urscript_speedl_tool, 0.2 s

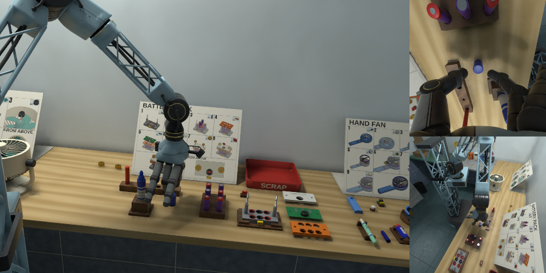R -73 583 1059, 0 100 1, -30 1 -95, 43, tips 0 -34 176, 30 125 156, 0 32 178, -30 124 157. Camera 654, 2 35 94, 100 -6 0

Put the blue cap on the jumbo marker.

speedl(in_tool([0.001, 0.003, 0.082, 0.00, 0.00, 0.00]), a=5)
rq_move(188)
set_thumb([0.000, 0.000, 0.000])
set_index([0.000, 0.000, 0.000])
set_middle([0.000, 0.000, 0.000])
set_ring([0.000, 0.000, 0.000])
